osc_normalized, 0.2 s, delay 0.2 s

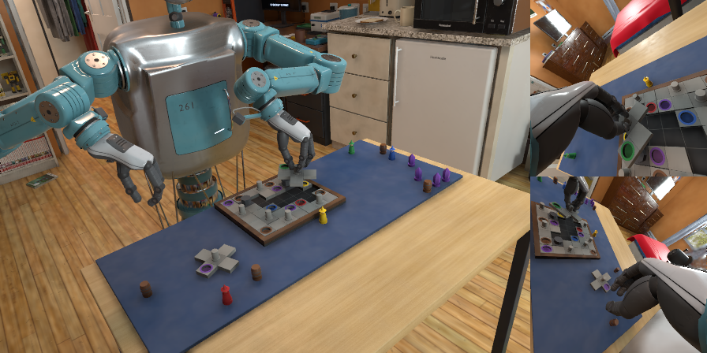R 511 -310 948, -1 0 -100, 79 61 0, 21, tips 15 29 124, 24 64 125, 6 65 125. L 517 64 876, 0 0 -100, -86 -52 0, 4, tips 14 -35 124, 24 -55 126, 6 -53 125. Base. Camera 1234 -482 1341, -75 47 -48, 58 81 -11

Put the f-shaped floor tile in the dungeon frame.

[0.000, 0.000, 0.000, 0.000, 0.000, 0.000, 0.56, 0.000, 0.000, 0.000, 0.000, 0.000, 0.000, 0.000, 0.000, 0.000, -0.039, -0.142, -0.028, -0.007, 0.001, 0.312, 1.00, 0.000, 0.000, 0.000, 0.000, 0.000, 0.000, 0.000, 0.000, 0.000, 0.000, 0.000, 0.000]
